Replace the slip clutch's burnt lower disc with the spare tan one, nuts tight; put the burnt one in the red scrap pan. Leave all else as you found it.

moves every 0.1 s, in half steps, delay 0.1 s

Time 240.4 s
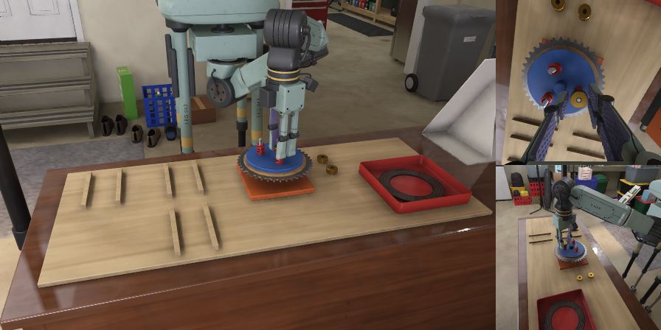C530 R518602444500600500557500418030e541568527

R500500500
hold
hold
hold
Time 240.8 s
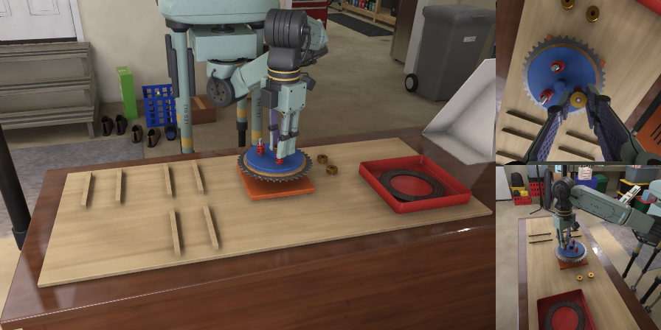C530 R518602444500600500561500421025e540568528

hold
hold
hold
R500500500500548500500
R500500500500596500500
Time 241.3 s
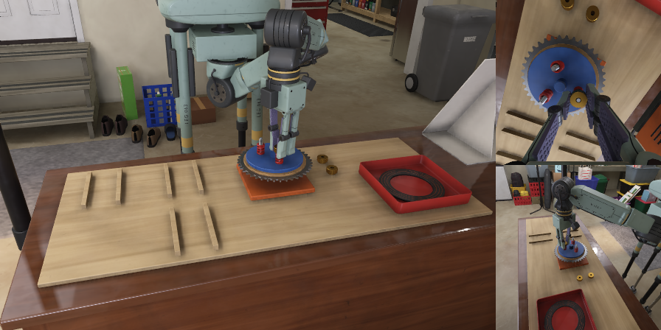C530 R518602444500600500558500419024e540568528

R500500500500616500500
R500500500500620500500
R500500500500622500500
R500500500500620500500
